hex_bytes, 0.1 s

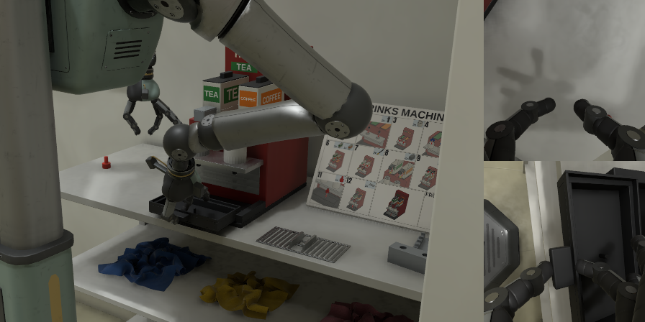R -137 531 1269, -8 87 48, 51 -38 77, 21, tips 0 -20 143, 23 78 145, 0 19 145, -23 78 145. L -273 424 1629, -1 100 -2, -99 -1 -14, 19, tips 0 20 145, 23 -102 130, 0 -17 146, -23 -102 129. Base. Camera 576, 0 30 95, 100 -2 0

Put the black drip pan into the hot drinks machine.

7F98548237F47F880AF2D800800800800800800800800800800800800800800800800800800D99800800800800800800800800800800800800800800800
